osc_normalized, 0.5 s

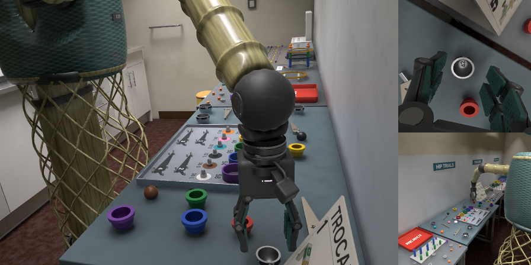R 846 -677 72, 0 1 -100, -97 -25 0, 63. Base. Camera 919 -1125 431, -34 87 -35, 94 33 -9

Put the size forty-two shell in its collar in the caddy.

[0.011, 0.023, -0.206, 0.000, 0.000, 0.000, -0.12, 0.000, 0.000, 0.000]
